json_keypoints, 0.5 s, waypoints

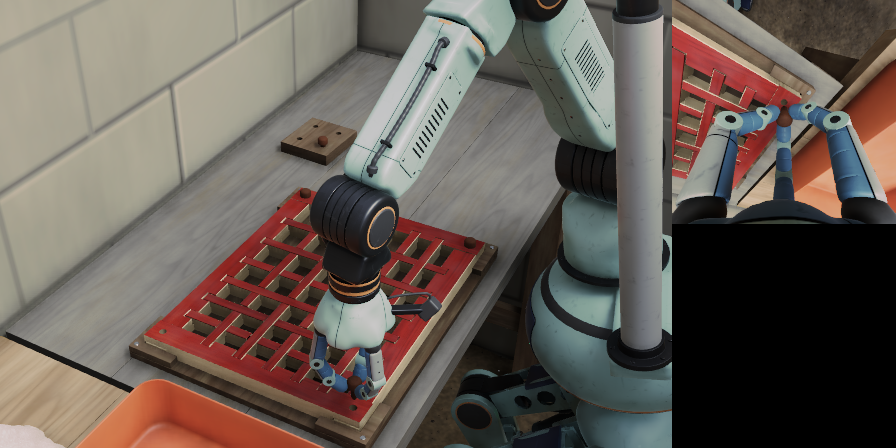R 222 417 83, -1 0 -100, 17 99 0, 13, tips 0 -14 146, 13 7 146, -13 7 146. Base. Camera -2 1186 889, 25 -78 -58, -95 -31 0
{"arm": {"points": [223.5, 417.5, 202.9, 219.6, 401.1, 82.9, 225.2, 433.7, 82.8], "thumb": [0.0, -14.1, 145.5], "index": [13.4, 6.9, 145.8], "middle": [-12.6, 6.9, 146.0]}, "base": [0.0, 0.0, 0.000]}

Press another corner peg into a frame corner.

{"arm": {"points": [222.4, 418.0, 196.2, 220.3, 407.0, 76.3, 224.2, 427.7, 76.1], "thumb": [0.0, -1.4, 138.9], "index": [-4.1, -2.3, 135.3], "middle": [3.9, -2.9, 135.6]}, "base": [-0.1, -0.3, 0.000]}
